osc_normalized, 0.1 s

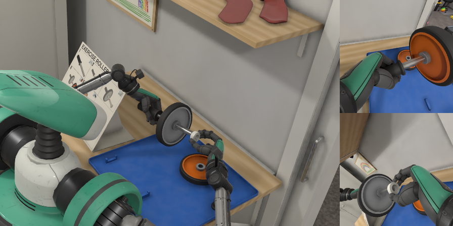R 530 -104 1133, 10 98 -14, 99 -8 14, 27, tips 14 26 124, 23 68 125, 6 67 125, -10 43 56, -22 42 51. L 541 95 1083, -25 -58 -78, -97 20 16, 0, tips 15 -43 122, 21 -52 123, 4 -47 122, -12 -52 119, -27 -51 109. Base. Camera -454 -726 2026, 65 50 -57, 66 -75 10

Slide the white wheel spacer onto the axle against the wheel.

[-0.002, -0.005, 0.001, 0.000, 0.000, 0.000, 0.75, 0.000, 0.000, 0.000, 0.000, 0.000, 0.000, 0.000, 0.000, 0.000, 0.000, 0.000, 0.000, 0.000, 0.000, 0.000, 0.000, 0.000, 0.000, 0.000, 0.000, 0.000, 1.00, 0.000, 0.000, 0.000, 0.000, 0.000, 0.000, 0.000, 0.000, 0.000, 0.000, 0.000, 0.000, 0.000, 0.000, 0.000, 0.000, 0.000, 0.000]
